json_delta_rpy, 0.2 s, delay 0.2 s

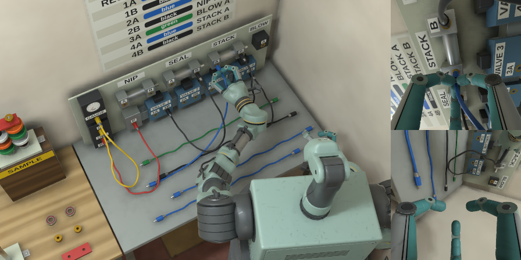R 465 -164 139, 88 23 -42, 47 -23 85, 42, tips 0 -29 133, 25 15 133, -25 14 133. L 718 128 215, 92 40 -1, 13 -32 -94, 5, tips 0 11 133, 9 -6 133, -9 -6 133. Base. Camera -430 302 1761, 51 -4 -86, -8 -100 -1

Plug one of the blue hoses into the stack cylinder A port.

{"left": {"position": {"x": 5.8, "y": 2.3, "z": 0.6}, "rotation": {"roll": 0.1, "pitch": 0.1, "yaw": -0.1}, "grip": 0.05}, "base": {"forward": -0.3, "left": -0.2, "turn_left": 0.0}}
